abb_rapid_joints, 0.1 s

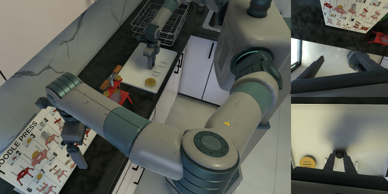R joints 54 65 -88 123 -120 73 -91, 419 -349 875, 0 0 -100, -47 -89 0, 29. L joints 124 55 -122 96 -72 86 -146, 599 411 1231, 0 0 -100, 0 -100 0, 128. Torso joints 855. Camera 397 749 1891, 3 -64 -77, -100 -6 0
T_ROB_R: MoveAbsJ [54.0,65.3,-87.7,122.6,-119.9,73.0,-90.7], vmax, fine, tool0;
T_ROB_R: g_MoveTo 28.6;
T_ROB_L: MoveAbsJ [124.2,55.3,-121.7,95.8,-71.7,85.7,-145.5], vmax, fine, tool0;
T_ROB_L: g_MoveTo 128.0;
Set_torso [855.2];

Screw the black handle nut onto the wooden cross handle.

T_ROB_R: MoveAbsJ [54.2,65.4,-87.4,123.0,-119.6,73.6,-90.6], vmax, fine, tool0;
T_ROB_R: g_MoveTo 24.9;
